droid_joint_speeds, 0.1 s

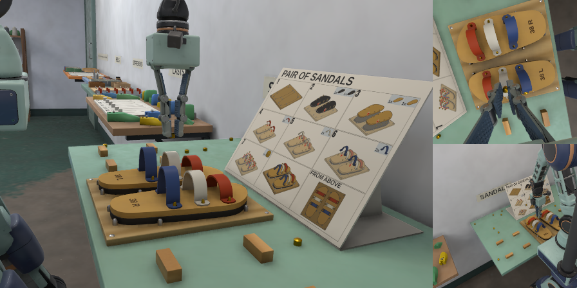R joints -12 18 -22 133 4 29 78, 367 -70 134, 0 -8 -100, -100 1 0, 12. Torso joints 398. Base. Camera 123 -788 283, 42 88 -23, 91 -42 5

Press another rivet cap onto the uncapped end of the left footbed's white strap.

[0.50, 0.48, 0.23, -0.04, 0.31, -0.45, -0.52, 1.00, 0.001, 0.000, 0.000, 0.00]
